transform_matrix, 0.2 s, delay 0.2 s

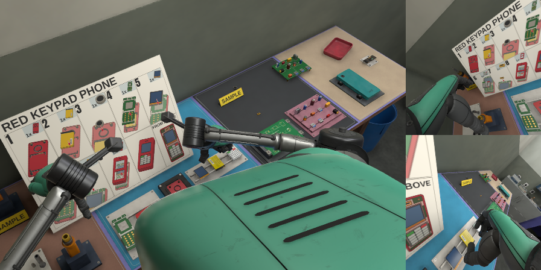R 400 -409 62, 0 0 -100, 6 -100 0, 21, tips 16 21 106, 17 71 107, 6 43 74, -10 40 66, -21 39 59. L 477 -10 229, 0 0 -100, -100 0 0, 96, tips 15 12 123, 21 -106 124, 4 -106 125, -13 -107 122, -28 -104 102. Base. Camera -19 155 956, 41 -51 -76, -77 -64 2
right matrix: 0.998 0.060 -0.001 0.400 0.060 -0.998 -0.002 -0.409 -0.001 0.002 -1.000 0.062; gripper: 0.021; thumb: 0.016 0.021 0.106; index: 0.017 0.071 0.107; middle: 0.006 0.043 0.074; ring: -0.010 0.040 0.066; little: -0.021 0.039 0.059
left matrix: 0.000 -1.000 0.000 0.477 -1.000 0.000 0.000 -0.010 0.000 0.000 -1.000 0.229; gripper: 0.096; thumb: 0.015 0.012 0.123; index: 0.021 -0.106 0.124; middle: 0.004 -0.106 0.125; ring: -0.013 -0.107 0.122; little: -0.028 -0.104 0.102
base: 0.000 0.000 0.000

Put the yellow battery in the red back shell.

right matrix: 0.963 -0.271 -0.004 0.400 -0.271 -0.963 -0.007 -0.408 -0.003 0.008 -1.000 0.042; gripper: 0.022; thumb: 0.017 0.021 0.106; index: 0.016 0.073 0.108; middle: 0.006 0.043 0.075; little: -0.021 0.039 0.060
left matrix: 0.000 -1.000 0.000 0.477 -1.000 0.000 0.000 -0.010 0.000 0.000 -1.000 0.230
